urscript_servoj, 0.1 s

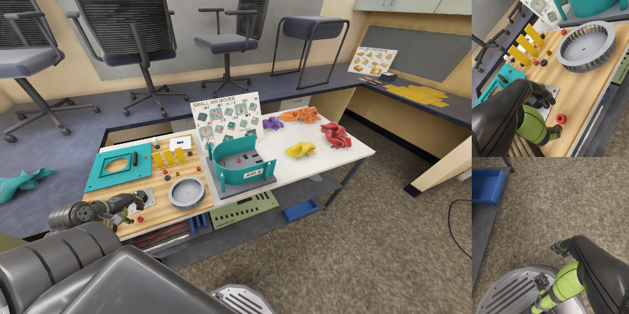R joints -31 14 0 63 84 -17 1, 141 -260 501, 16 70 -69, 55 -65 -53, 96, tips 15 -12 123, 21 106 124, 4 106 125, -13 107 122, -28 104 102. L joints -39 15 58 122 53 -70 -18, 189 510 836, 0 -1 -100, -95 -30 0, 37, tips 15 -21 124, 23 -73 125, 7 -73 125, -10 -40 66, -21 -39 60. Torso joints 454. Base. Head 25 44. Camera 92 36 1427, 65 31 -70, 43 -90 0
servoj([-0.5399, 0.2436, 0.0055, 1.1029, 1.4672, -0.2991, 0.0218]) # right
rq_move(0) # right
set_thumb([0.015, -0.012, 0.123]) # right
set_index([0.021, 0.106, 0.124]) # right
set_middle([0.004, 0.106, 0.125]) # right
set_ring([-0.013, 0.107, 0.122]) # right
set_little([-0.028, 0.104, 0.102]) # right
servoj([-0.6780, 0.2640, 1.0076, 2.1245, 0.9254, -1.2165, -0.3172]) # left
rq_move(156) # left
set_thumb([0.015, -0.021, 0.124]) # left
set_index([0.023, -0.073, 0.125]) # left
set_middle([0.007, -0.073, 0.125]) # left
set_ring([-0.010, -0.040, 0.066]) # left
set_little([-0.021, -0.039, 0.060]) # left
set_torso([0.454])
set_base([0.000, 0.000, 0.0000])
set_head([0.4437, 0.7713])

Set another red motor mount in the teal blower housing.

servoj([-0.5404, 0.2434, 0.0059, 1.1034, 1.4682, -0.2991, 0.0204]) # right
servoj([-0.6730, 0.2547, 0.9919, 2.1086, 0.9119, -1.1964, -0.3295]) # left
rq_move(157) # left
set_base([0.000, 0.000, -0.0003])
